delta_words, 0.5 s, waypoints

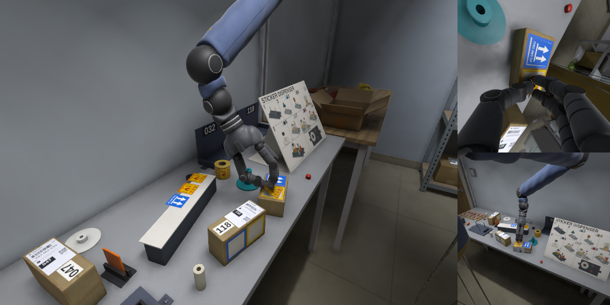R 100 369 539, 51 84 -20, 84 -54 -12, 0, tips 0 -12 176, 15 9 177, -15 7 178. Base. Camera 458, -1 45 89, 100 3 0

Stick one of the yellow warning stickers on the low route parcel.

R right 5 up 2 near 1 tipnear 1 ccw 5 tipleft 6 open 12t500493500i500506501m500509500 B500500500
